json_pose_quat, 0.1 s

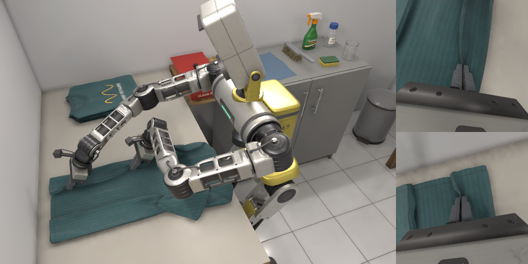R 690 -111 801, 54 0 -84, 0 -100 0, 2. L 445 -124 802, 55 0 -84, 0 -100 0, 4. Base. Camera 472 742 1748, -24 -69 -68, -94 33 -1
{"right": {"position": [0.690, -0.111, 0.801], "rotation": [0.000, 0.959, -0.001, 0.282], "gripper": 0.002}, "left": {"position": [0.445, -0.124, 0.802], "rotation": [0.000, -0.959, 0.000, -0.285], "gripper": 0.004}, "base": [0.000, 0.000, 0.000]}

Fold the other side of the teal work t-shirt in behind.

{"right": {"position": [0.690, -0.106, 0.808], "gripper": 0.000}, "left": {"position": [0.445, -0.119, 0.808], "rotation": [0.000, -0.959, 0.000, -0.284], "gripper": 0.006}}
